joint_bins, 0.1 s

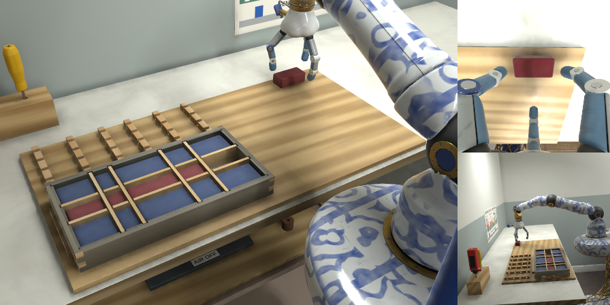R joints 0 65 -42 52 39 74 86, 657 -183 872, 0 -1 -100, -49 -87 0, 99, tips 0 -57 147, 50 29 147, -50 29 147. Torso joints 506. Base. Camera -208 515 1427, 69 -40 -60, -50 -87 0

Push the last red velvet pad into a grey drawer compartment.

128 129 128 129 128 126 128 178 128 128 128 128 128 128 128 128 128 128 128 128 128
